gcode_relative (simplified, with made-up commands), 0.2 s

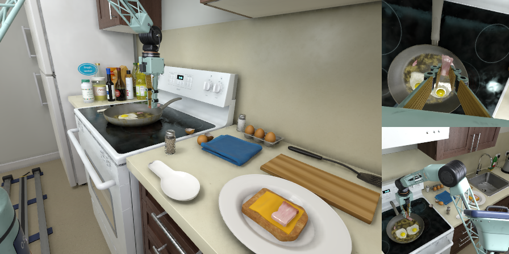R 752 240 1011, 0 0 -100, 3 -100 0, 24. Base. Camera 251 -646 1259, 62 70 -35, 75 -65 4

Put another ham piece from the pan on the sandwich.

G91 G1 X-4.4 Y-15.7 Z10.3 A0.0 B0.0 C0.0 S24.0
